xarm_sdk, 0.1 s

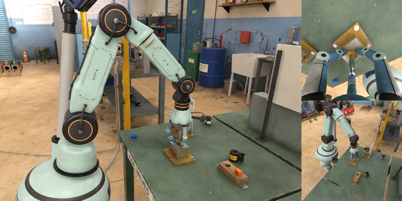R 360 -31 932, 0 0 -100, -93 -38 0, 28, tips 0 -22 146, 19 11 147, -19 11 147. Base. Camera -68 -769 1410, 35 88 -33, 93 -36 1
arm.set_servo_cartesian([359.7, -31.0, 932.2, -179.9, 0.3, -67.9])
arm.set_gripper_position(170)
arm.move_thumb(0.0, -22.4, 146.2)
arm.move_index(19.3, 11.1, 146.5)
arm.move_middle(-19.0, 11.1, 146.7)
base.move(0.0, 0.0, 0.0)

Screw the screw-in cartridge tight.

arm.set_servo_cartesian([359.7, -31.0, 931.6, -179.9, 0.3, -40.1])
arm.set_gripper_position(240)
arm.move_thumb(0.0, -27.7, 146.2)
arm.move_index(24.4, 13.6, 146.7)
arm.move_middle(-24.2, 14.5, 146.9)
base.move(-0.2, 0.2, 0.0)
